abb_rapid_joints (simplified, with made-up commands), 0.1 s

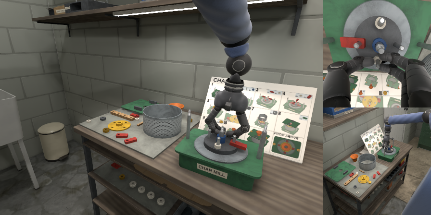R joints 100 41 -119 69 -70 18 10, 922 -457 102, 0 5 -100, -33 94 5, 9, tips 0 -18 158, 15 14 160, -15 13 160. Torso joints 734. Base. Camera 351 -758 433, 61 71 -35, 76 -65 1
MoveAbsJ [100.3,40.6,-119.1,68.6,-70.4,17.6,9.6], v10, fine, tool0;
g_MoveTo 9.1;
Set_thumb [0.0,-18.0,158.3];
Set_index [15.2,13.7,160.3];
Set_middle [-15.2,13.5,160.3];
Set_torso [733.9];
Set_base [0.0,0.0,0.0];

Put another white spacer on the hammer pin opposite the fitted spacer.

MoveAbsJ [100.0,40.6,-119.0,68.5,-70.1,17.5,9.6], v30, fine, tool0;
g_MoveTo 0.0;
Set_thumb [0.0,-14.6,156.6];
Set_index [15.2,9.7,158.3];
Set_middle [-15.2,9.5,158.3];
